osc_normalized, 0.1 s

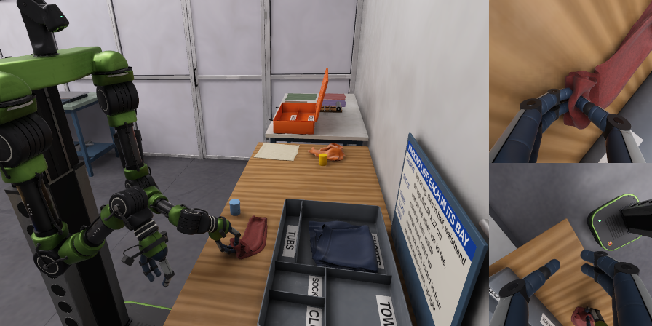R 421 -234 192, 0 0 -100, -91 42 0, 30, tips 0 -24 145, 12 23 147, -12 23 146. L 525 119 25, 32 25 -91, 71 57 41, 2, tips 0 14 146, 12 -6 147, -12 -6 147. Base. Camera 839 -819 849, -23 88 -42, 97 24 -5

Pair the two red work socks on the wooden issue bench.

[0.000, 0.000, 0.000, 0.000, 0.000, 0.000, 0.52, 0.000, 0.000, 0.000, 0.000, 0.000, 0.000, 0.000, 0.000, 0.000, 0.004, 0.013, 0.013, -0.051, 0.067, 0.013, 1.00, 0.000, 0.000, 0.000, 0.000, 0.000, 0.000, 0.000, 0.000, 0.000, 0.000, 0.000, 0.000]
